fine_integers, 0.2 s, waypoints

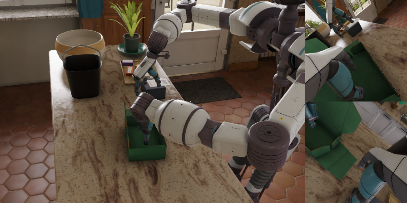R 530 -287 108, -26 -1 -97, 96 6 -26, 68, tips 21 -3 153, 21 118 155, 9 54 93. L 634 24 70, 1 1 -100, 17 98 1, 38, tips 21 -18 153, 22 -98 155, 9 -55 93. Base. Camera 947 1042 938, -27 -79 -55, -95 30 3
53043,-28714,10850,-20196,-21392,2763,6844,2119,-251,15324,2130,11821,15478,883,5445,9294,63433,2402,6958,2749,31254,177,3807,2127,-1790,15313,2159,-9820,15457,886,-5453,9304,0,0,0

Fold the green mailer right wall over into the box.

52494,-29182,7257,-20690,-20770,2933,6864,2131,-277,15322,2136,11833,15478,881,5404,9223,63438,2394,3058,2731,31228,119,3838,2171,-1773,15310,2163,-9825,15455,888,-5455,9317,-3,6,-1
